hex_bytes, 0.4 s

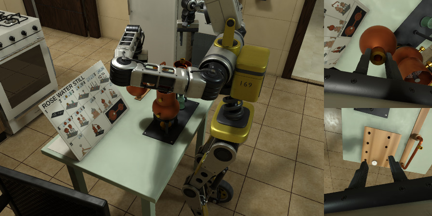R 131 653 1390, -1 100 0, -100 -1 2, 46. L -120 678 1102, 0 100 0, 100 0 -2, 31. Base. Camera 945, 0 62 78, 100 0 0

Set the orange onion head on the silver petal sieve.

80080080080080080095F6CE9E03BD8028057BBD28800800800
